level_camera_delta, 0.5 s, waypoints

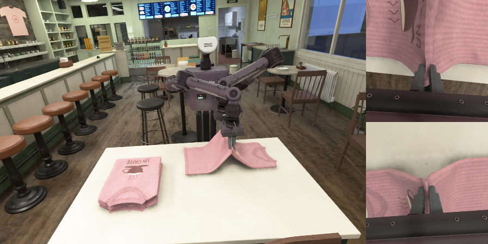R 221 601 956, 0 100 0, -100 0 -4, 8. L 212 601 1165, 0 100 0, -100 0 -4, 8. Base. Camera 752, -3 42 91, 100 7 0

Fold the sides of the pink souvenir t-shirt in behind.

R500448499500500500501 L500448500500500500499 B500500500
